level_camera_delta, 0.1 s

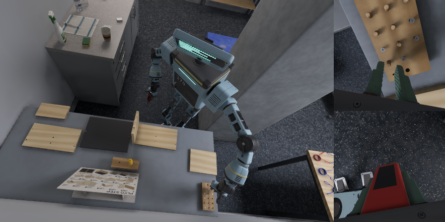R 42 1510 987, -19 97 -17, -64 1 77, 42. L 537 1231 56, 1 100 -1, -80 1 60, 20. Base. Camera 2058, 13 87 48, 99 -15 0

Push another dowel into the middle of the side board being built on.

R500499500500500500490 L500514499500500501500 B500500500
